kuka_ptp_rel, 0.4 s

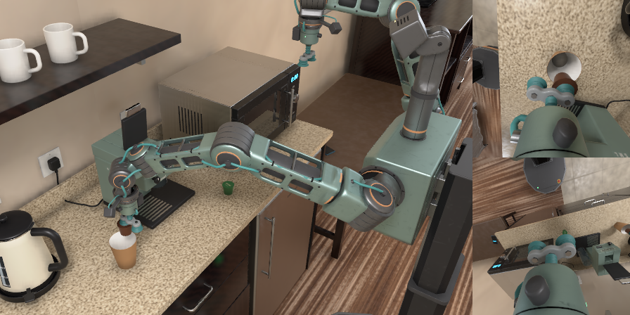R joints 160 2 42 71 -73 -105 113, 389 -13 552, 0 0 -100, 0 100 0, 40. L joints 120 23 1 56 23 -58 -130, 658 493 157, 2 0 -100, 100 1 2, 0. Torso joints 756. Camera -138 1138 1073, 46 -69 -57, -83 -56 1

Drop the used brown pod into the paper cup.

R: PTP_REL {A1 -0.27, A2 -0.18, A3 0.20, A4 -0.34, A5 0.40, A6 -0.15, A7 -0.22}
L: PTP_REL {A1 -1.12, A2 0.15, A3 -0.31, A4 -1.97, A5 -0.58, A6 -1.07, A7 -0.13}
